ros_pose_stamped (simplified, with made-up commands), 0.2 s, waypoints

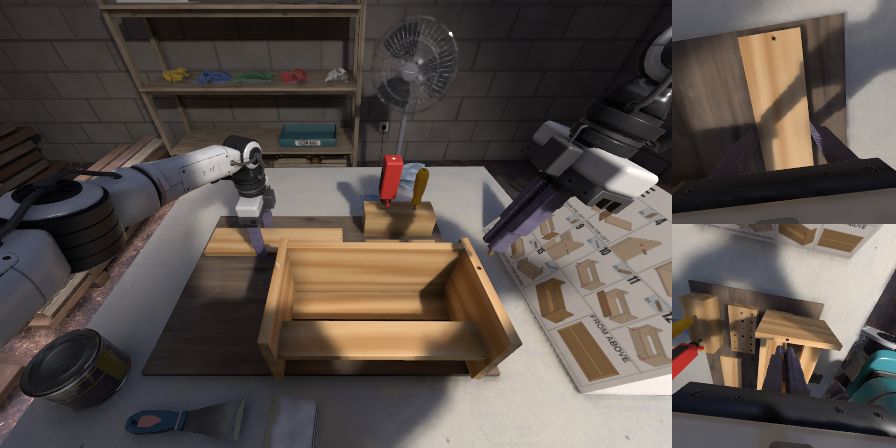R 429 -254 239, -2 30 -96, -100 -2 1, 6. L 632 190 26, 0 0 -100, 100 0 0, 90. Base. Head 0 43. Camera 152 0 531, 73 0 -68, 0 -100 0
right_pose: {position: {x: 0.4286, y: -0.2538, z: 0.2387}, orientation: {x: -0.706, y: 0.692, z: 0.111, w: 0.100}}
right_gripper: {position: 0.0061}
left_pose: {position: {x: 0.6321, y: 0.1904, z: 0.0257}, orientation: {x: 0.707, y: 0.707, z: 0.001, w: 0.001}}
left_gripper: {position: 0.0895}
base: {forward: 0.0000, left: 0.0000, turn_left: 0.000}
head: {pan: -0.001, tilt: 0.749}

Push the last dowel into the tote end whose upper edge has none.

right_pose: {position: {x: 0.4221, y: -0.2472, z: 0.2272}, orientation: {x: -0.698, y: 0.699, z: 0.113, w: 0.109}}
right_gripper: {position: 0.0001}
left_pose: {position: {x: 0.6323, y: 0.1905, z: 0.0258}, orientation: {x: 0.707, y: 0.707, z: 0.001, w: 0.000}}
left_gripper: {position: 0.0793}
base: {forward: 0.0001, left: 0.0000, turn_left: 0.000}
head: {pan: 0.002, tilt: 0.749}
